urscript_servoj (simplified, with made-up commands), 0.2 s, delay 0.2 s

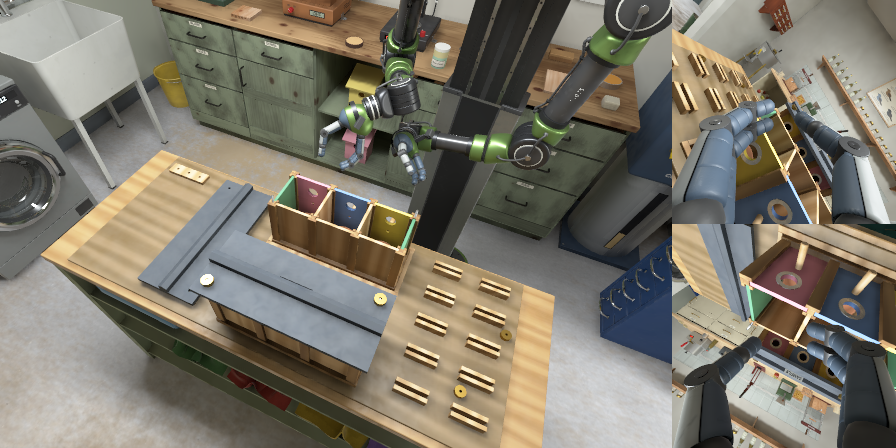R joints -24 -33 141 -68 -79 -88, 384 -264 270, 59 -23 -78, -31 83 -47, 50, tips 0 -34 145, 12 33 147, -12 33 146. L joints -87 1 80 -118 -98 -130, 311 -59 256, 81 58 -2, 38 -50 78, 22, tips 0 20 145, 12 -19 147, -12 -19 147. Torso joints 792. Base. Camera 1045 94 936, -55 -28 -78, -50 87 4
right: servoj([-0.4175, -0.5706, 2.4652, -1.1796, -1.3730, -1.5352])
right: rq_move(154)
right: set_thumb([0.000, -0.034, 0.145])
right: set_index([0.012, 0.033, 0.147])
right: set_middle([-0.012, 0.033, 0.146])
left: servoj([-1.5111, 0.0121, 1.3913, -2.0619, -1.7189, -2.2629])
left: rq_move(210)
left: set_thumb([0.000, 0.020, 0.145])
left: set_index([0.012, -0.019, 0.147])
left: set_middle([-0.012, -0.019, 0.147])
set_torso([0.792])
set_base([0.000, 0.000, 0.0000])

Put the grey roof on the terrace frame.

right: servoj([-0.4244, -0.5695, 2.4654, -1.1827, -1.3792, -1.5340])
right: set_thumb([0.000, -0.035, 0.145])
left: servoj([-1.5115, 0.0091, 1.3950, -2.0619, -1.7199, -2.2633])
set_base([0.021, -0.098, 0.0627])
